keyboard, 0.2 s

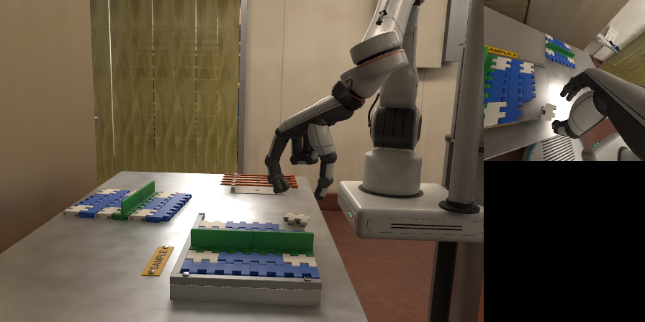R 122 221 876, 0 100 1, -79 0 61, 68, tips 21 22 176, 33 112 178, 9 111 178, -14 57 94, -30 56 85. Base. Camera 315, 0 19 98, 100 -2 0

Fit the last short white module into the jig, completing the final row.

> f11 w1 z4
